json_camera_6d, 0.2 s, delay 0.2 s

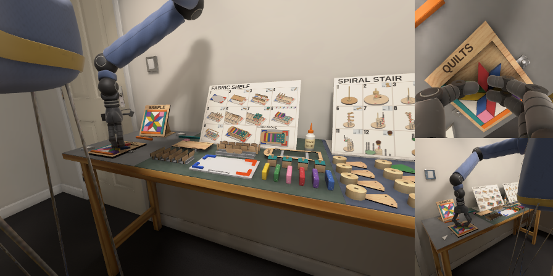R -408 35 863, 6 96 26, 34 23 -91, 13, tips 0 -21 159, 15 15 160, -15 15 160. Camera 254, -5 -96 -26
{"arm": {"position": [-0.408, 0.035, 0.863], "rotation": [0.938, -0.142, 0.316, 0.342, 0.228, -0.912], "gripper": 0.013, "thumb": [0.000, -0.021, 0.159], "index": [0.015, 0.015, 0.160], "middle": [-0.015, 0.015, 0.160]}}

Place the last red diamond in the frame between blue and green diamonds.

{"arm": {"position": [-0.409, 0.036, 0.862], "rotation": [0.938, -0.142, 0.317, 0.342, 0.228, -0.912], "gripper": 0.000, "thumb": [0.000, -0.018, 0.158], "index": [0.015, 0.012, 0.159], "middle": [-0.015, 0.013, 0.160]}}
